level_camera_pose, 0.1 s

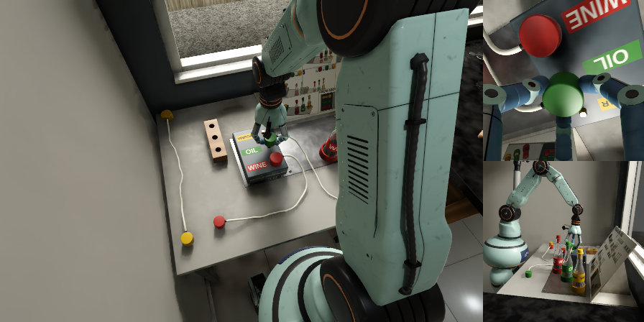R 93 599 448, 9 99 -7, -77 11 63, 35, tips 0 -25 146, 22 13 146, -22 13 146. Base. Head -17 59. Camera 698, 0 86 52, 100 0 0
R523650362509599493423511563035t500500500i500500500m500500500 B500500500 E500500

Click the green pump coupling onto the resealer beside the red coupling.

R523653362509599494423511563020t500526487i467481478m533481478
